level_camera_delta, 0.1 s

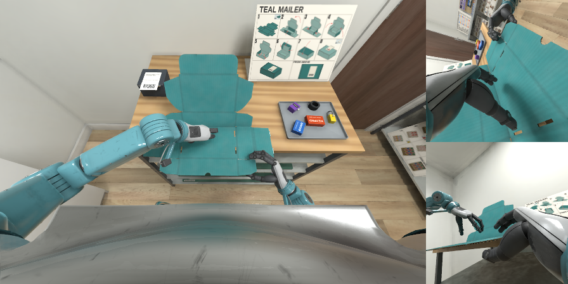R 145 544 189, -94 18 30, 10 -69 72, 58, tips 16 10 124, 21 82 125, 4 83 125. L -54 499 289, -11 89 45, -98 -3 -18, 96, tips 15 10 124, 21 -104 125, 4 -104 125. Base. Head 0 62. Camera 548, 0 88 47, 100 0 0

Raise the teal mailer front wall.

R455498498506504502497t500502500i499501500m500499500 L501499509484507496500t500500500i501500500m500500500
